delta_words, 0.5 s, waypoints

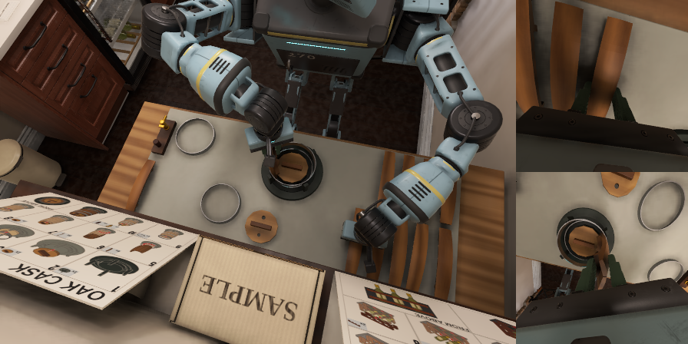R -40 715 332, -1 100 1, -97 0 -25, 23. L 201 893 111, 1 100 -1, -96 1 28, 37. Base. Camera 929, -10 93 35, 99 11 0

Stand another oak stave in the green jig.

R right 24 up 68 away 3 tipaway 1 cw 3 tipright 4 L up 73 away 16 tipnear 3 cw 6 tipleft 5 close 9 B500500500
